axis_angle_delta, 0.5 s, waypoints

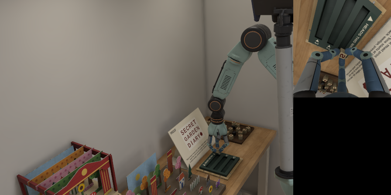R 324 230 57, 1 0 -100, 87 49 0, 17, tips 0 -16 145, 15 8 146, -15 8 146. Base. Camera -822 1017 943, 86 -33 -39, -40 -91 -10

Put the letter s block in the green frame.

position: -0.5 0.3 -1.1; rotation: 0.90 0.13 0.41 1.2; gripper: 0.3; thumb: 0.0 0.2 -0.1; index: -0.5 -0.2 -0.2; middle: 0.6 -0.1 -0.2
